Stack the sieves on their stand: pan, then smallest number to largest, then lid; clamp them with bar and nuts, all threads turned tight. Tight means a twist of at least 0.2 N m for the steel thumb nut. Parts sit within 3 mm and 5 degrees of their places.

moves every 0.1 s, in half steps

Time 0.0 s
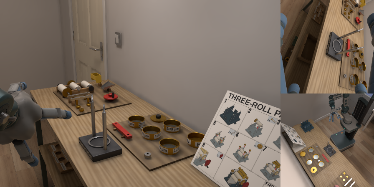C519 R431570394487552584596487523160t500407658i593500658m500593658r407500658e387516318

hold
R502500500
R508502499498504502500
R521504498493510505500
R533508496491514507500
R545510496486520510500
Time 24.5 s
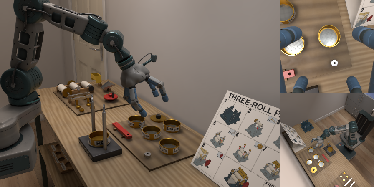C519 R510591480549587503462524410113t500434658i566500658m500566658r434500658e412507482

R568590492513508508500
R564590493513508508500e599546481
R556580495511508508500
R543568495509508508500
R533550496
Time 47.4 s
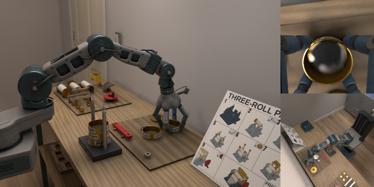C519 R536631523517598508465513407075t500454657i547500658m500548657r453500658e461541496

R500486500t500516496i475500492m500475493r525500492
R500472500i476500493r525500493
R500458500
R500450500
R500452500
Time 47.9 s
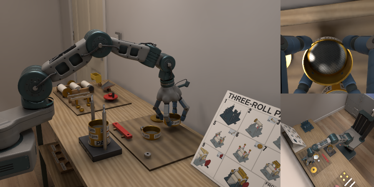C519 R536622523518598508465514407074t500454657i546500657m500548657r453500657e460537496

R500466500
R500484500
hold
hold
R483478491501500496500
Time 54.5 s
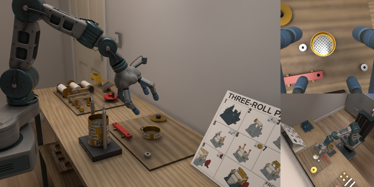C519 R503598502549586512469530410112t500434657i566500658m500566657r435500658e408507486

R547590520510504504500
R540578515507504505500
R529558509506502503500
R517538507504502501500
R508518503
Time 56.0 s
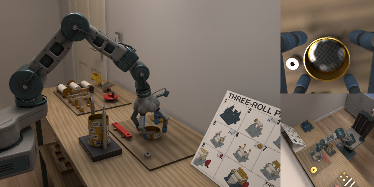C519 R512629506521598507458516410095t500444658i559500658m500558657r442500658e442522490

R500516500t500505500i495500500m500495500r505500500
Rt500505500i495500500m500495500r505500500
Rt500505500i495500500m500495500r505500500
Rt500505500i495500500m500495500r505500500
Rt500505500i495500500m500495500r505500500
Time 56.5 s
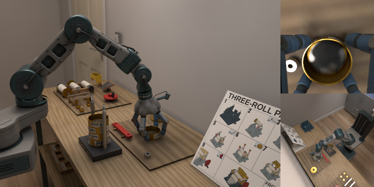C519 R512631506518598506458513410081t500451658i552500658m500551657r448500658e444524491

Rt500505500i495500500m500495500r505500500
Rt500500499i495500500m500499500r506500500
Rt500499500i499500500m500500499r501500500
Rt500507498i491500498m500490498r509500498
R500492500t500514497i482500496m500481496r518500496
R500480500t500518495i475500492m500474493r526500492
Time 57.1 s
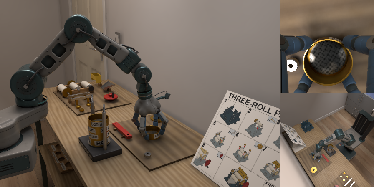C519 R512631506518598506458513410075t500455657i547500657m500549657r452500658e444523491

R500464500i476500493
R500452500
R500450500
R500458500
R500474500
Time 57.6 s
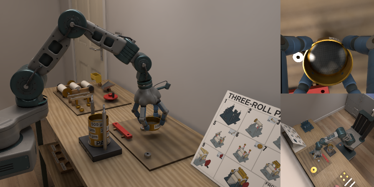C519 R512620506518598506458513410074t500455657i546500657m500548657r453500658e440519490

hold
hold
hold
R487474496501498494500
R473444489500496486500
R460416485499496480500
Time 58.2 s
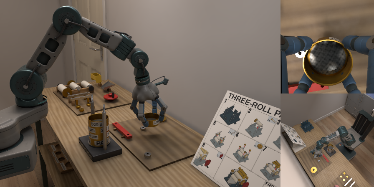C519 R510613505523597507460516410074t500455657i546500657m500548657r453500658e433515489

R454404482498494477500
R452398482498494475500
R450396481498494475500
R443400478498494479500
R437408475496494485500
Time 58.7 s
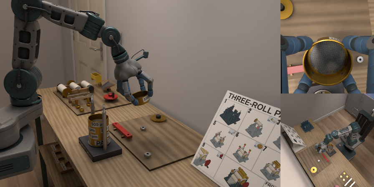C519 R497587500543590508469523408074t500455657i546500657m500548657r453500658e401505485

R426420471495494493500
R414434467494492501500
R405454463494492511500
R402474459493494519500e431506510
R404502459493494527500
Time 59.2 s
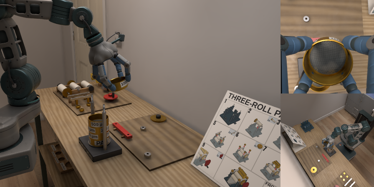C519 R474572491541591506475518405074t500455657i546500657m500548657r453500658e376505485

R407528464495494532500
R436560473499496530500
R465586482502496525500
R485592491503498519500
R496584497504500513500
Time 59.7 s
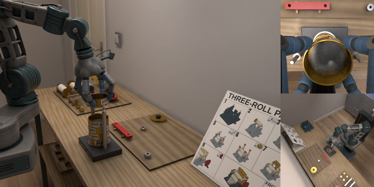C519 R459588485520598507476512404074t500455657i546500657m500548657r453500658e377505486

R500562500503500509500
R500540500501500506500
R498518500
hold
hold
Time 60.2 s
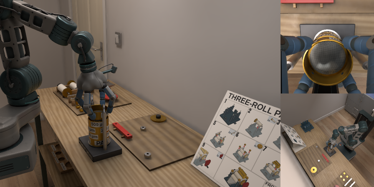C519 R459598485515599508475512404074t500455657i546500657m500548657r453500658e384504485

hold
R502508500
R502514500
R500516500
R500512500
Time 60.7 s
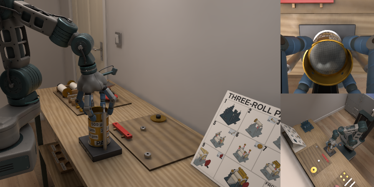C519 R459600485515599508475512404074t500455657i546500657m500548657r453500658e385504485

hold
R500502498
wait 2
R500500500t500511497i482500495m499481495r519500495
R500498500t500504499i494500499m500494499r506500499
Rt500499500i501500500m500501500r499500500
Rt500497500i503500500m500503500r497500500
R502498500t500495500i505500500m500505500r495500500
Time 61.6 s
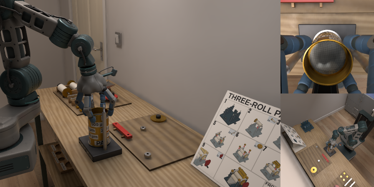C519 R459601485515599508475512404078t500453657i548500657m500550657r451500658e385504485

R500492500t500486500i513500500m500513500r488500500
R500476500498500498500t500488500i511500500m500510500
R498456500497500493500t500492500i507500500m500505500r493500500
R498434502498500489500
R498420500496500489500
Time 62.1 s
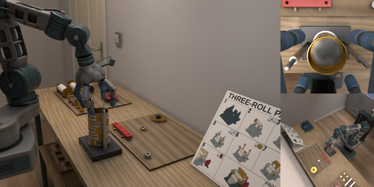C519 R459590485521598507476512404100t500440657i559500657m500560657r440500658e378505486

R500424500495500491500
R500438500497502493500
R500456500499500494500
R500470500499500496500
R500486500
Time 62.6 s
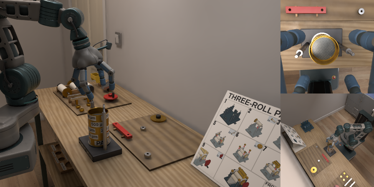C519 R459577485527596505476511404100t500440657i559500657m500560657r440500658e370507487

hold
hold
hold
R521500520501494494500t500512501i488500500m500488500r512500500
R541500542502490486500
R560500561503486480500t500512500i488500500m500488500r512500500
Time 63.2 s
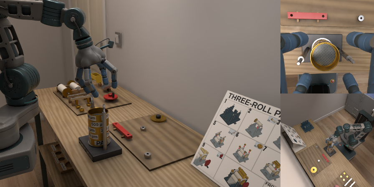C519 R463577489530595506480512403084t500449658i552500658m500552657r448500658e372506485

R571500573504482476500t500512500i488500500m500488500r512500500
R578504578502482476500t500511500i489500500m500488500r512500500
R579510581502482478500t500505499i493500499m500494499r507500499
R579518581501480482500t500503500i496500500m500496500r505500500
R578528578498480486500t500505498i493500498m500494498r507500498
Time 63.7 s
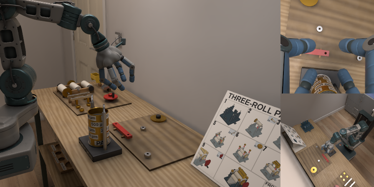C519 R483579509545588513498516401059t500461657i539500657m500540657r461500657e386504484

R576540576495480491500t500511497i486500496m500486496r515500495
R573550573494480497500t500502499i497500499m500497499r504500499
R569558569494480501500t500496502i504500502m500503502r496500502
R566566564493482505500r492500503
R564570564492482509500
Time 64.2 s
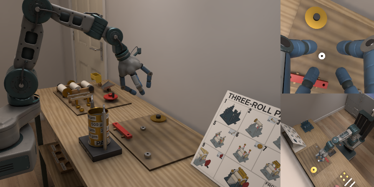C519 R502592528543589516516510402053t500463657i535500657m500536657r465500657e411508493

R564574564492482511500e602550546
R564576562492480511500i501500500e600560544
R561574559494480509500e597564539
R556566552494482509500
R547556545497486508500
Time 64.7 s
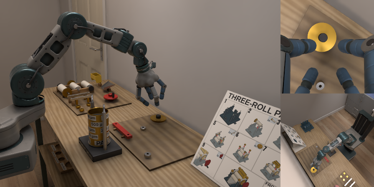C519 R517611544531594515531505405055t500462658i537500658m500537658r463500658e437523504

R533542534497490506500
R523526520499492504500
R512512510
hold
hold
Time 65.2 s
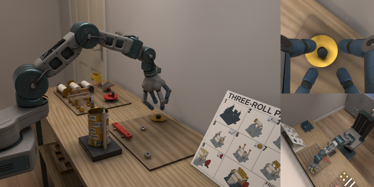C519 R523618550527595515536505407055t500462658i537500658m500537658r463500658e446531507

hold
R502516500494500509500t500506500i495500500m500495500r505500500
R504534503488500520500
R506546503487500526500t500506500i495500500m500494500r505500500
R506546501488500524500t500506500i495500500m500494500r505500500
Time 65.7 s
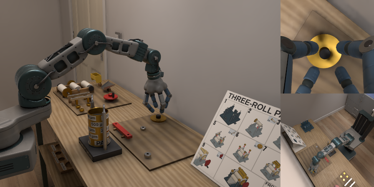C519 R523623550515598509536503407045t500468658i533500658m500532658r467500658e453539509

R504542501488500520500t500506500i495500500m500495500r505500500
R502536502491500517500t500506500i495500500m500494500r505500500
R500526500496500510500t500506500i495500500m500494500r505500500
R500516498499500504500t500506500i495500500m500495500r505500500
Rt500506500i495500500m500494500r505500500
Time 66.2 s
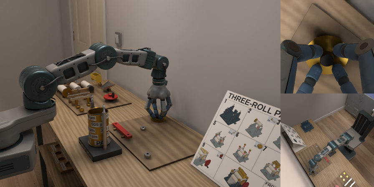C519 R523632550503600502536501407028t500477658i526500658m500524658r474500658e461552510

Rt500506500i495500500m500494500r505500500
Rt500506500i495500500m500494500r505500500
Rt500501499i495500500m500497500r505500500
Ri495500500m500499499r505500500
Rt500503499i499500500m500497499r501500500
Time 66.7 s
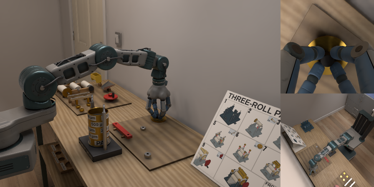C519 R523632550503600502536501407021t500480658i520500658m500521658r480500658e461552510

Rt500510497i492500496m500489496r508500496
R500494500t500515494i483500491m500480491r517500491
R500482500t500518491i477500487m500475486r523500487
R500464500
R500452500
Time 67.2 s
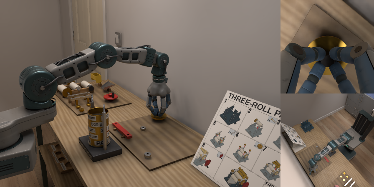C519 R523627550503600502536501407017t500483658i519500657m500519658r482500657e461550510

R500450500r521500488
R500456500
R500474500
R500490500
hold
hold
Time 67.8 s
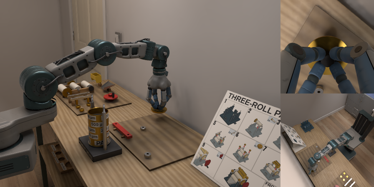C519 R523619550503600502536501407017t500483658i519500657m500519658r482500657e461548509

R486480487501504494500
R471458471504510487500
R451434457507514481500
R444424446508516477500
R441422441510518477500e377402462
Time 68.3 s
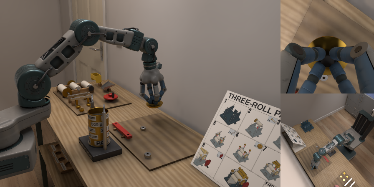C519 R515608542516598507527502404017t500483658i519500657m500519658r482500657e443525504

R439422441510518477500
R439422443510518477500
R441424441510518477500
R440426439512518480500
R438428438511518484500
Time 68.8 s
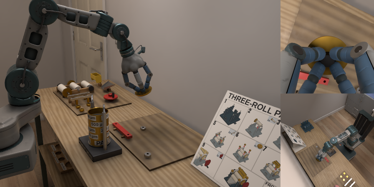C519 R500587526539591514512509401017t500483658i519500657m500519658r482500657e410507492

R436434436510518490500
R434444434507518495500
R429456429504518503500
R428466425502518511500
R426476422499518518500
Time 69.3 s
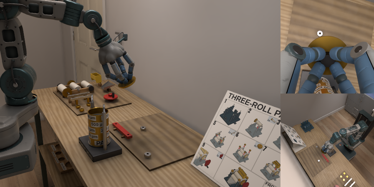C519 R484574510545588513499516401017t500483658i519500657m500519658r482500657e383504484

R426486422496518524500
R426498422493518529500
R430510425491518531500
R440536437490516535500
R456558452492512535500
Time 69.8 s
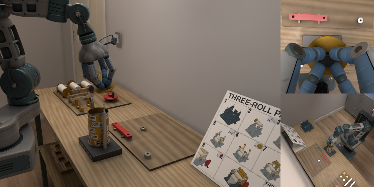C519 R464573490527596504480509402017t500483658i519500657m500519658r482500657e375505484

R478572472495506532500
R494574489498502526500
R499558496499502518500
R500538500500500510500
R500518500
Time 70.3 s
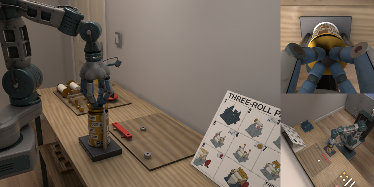C519 R459590485505600500474501403017t500483658i519500657m500519658r482500657e387504484

R500506500500500502500
hold
hold
R500506500
R500514500
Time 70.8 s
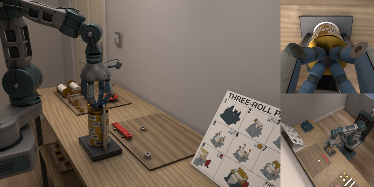C519 R459592485503600500475500403017t500483658i519500657m500519658r482500657e389504484

R500516500
R500512498
hold
R500502500
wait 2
R500500500t500508496i489500494m500487494r511500494
Rt500499500i499500500m500499500r499500500
R500498500t500498500i502500500m500502500r498500500
Rt500496500i504500500m500504500r496500500
